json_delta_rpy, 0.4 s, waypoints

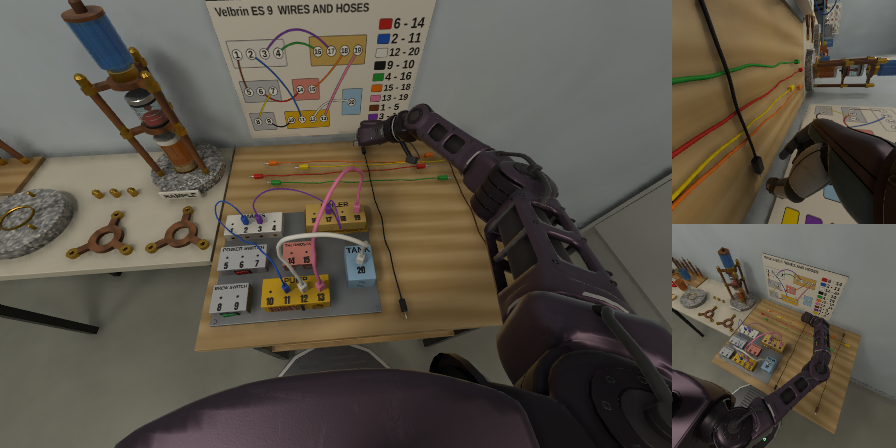R 699 -140 40, 69 2 -72, -3 100 0, 16, tips 12 20 104, 13 59 105, 6 37 62, -8 34 56, -18 33 50. Base. Head -5 57. Camera 121 -8 517, 54 -4 -84, -8 -100 0

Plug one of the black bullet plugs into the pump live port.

{"arm": {"position": {"x": 0.2, "y": 0.6, "z": -27.3}, "rotation": {"roll": -0.1, "pitch": -0.1, "yaw": -0.6}, "thumb": {"thumb_x": 0.0, "thumb_y": 1.0, "thumb_z": 0.0}, "index": {"index_x": -0.1, "index_y": 0.1, "index_z": 0.0}, "middle": {"middle_x": -0.1, "middle_y": -0.4, "middle_z": -0.4}, "ring": {"ring_x": -0.1, "ring_y": 0.1, "ring_z": -0.5}, "little": {"little_x": 0.2, "little_y": 0.0, "little_z": 0.1}}, "base": {"forward": -0.2, "left": 0.2, "turn_left": 0.0}, "head": {"pan": -0.1, "tilt": 0.0}}
